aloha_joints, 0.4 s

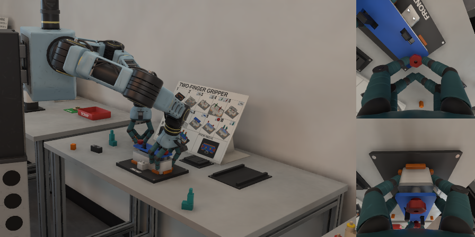R joints 70 58 -98 104 -88 59 23, 407 -190 869, -10 33 -94, -95 -30 0, 52, tips 19 -33 131, 19 35 131, -19 35 131, -19 -33 131. L joints 84 8 -105 96 -98 75 -111, 373 -47 918, 0 0 -100, -93 37 0, 19, tips 19 18 130, 19 -18 131, -19 -5 126, -19 5 127. Torso joints 768. Base. Camera -195 -1597 1422, 41 88 -25, 91 -42 4
[1.461, 0.135, -1.835, 1.674, -1.715, 1.309, -1.945, 0.17, 0.019, 0.018, 0.130, 0.019, -0.018, 0.131, -0.019, -0.005, 0.126, -0.019, 0.005, 0.127, 1.219, 1.020, -1.717, 1.812, -1.531, 1.024, 0.403, 0.46, 0.019, -0.033, 0.131, 0.019, 0.035, 0.131, -0.019, 0.035, 0.131, -0.019, -0.033, 0.131, 0.768, 0.000, 0.000, 0.000]

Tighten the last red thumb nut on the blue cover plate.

[1.479, 0.096, -1.848, 1.603, -1.677, 1.293, -2.712, 0.03, 0.019, -0.002, 0.122, 0.019, 0.012, 0.115, -0.019, 0.011, 0.117, -0.019, -0.012, 0.116, 1.219, 1.022, -1.717, 1.813, -1.531, 1.024, 0.402, 0.33, 0.019, -0.014, 0.126, 0.021, 0.004, 0.122, -0.017, 0.004, 0.122, -0.017, -0.003, 0.122, 0.768, 0.000, 0.000, 0.000]
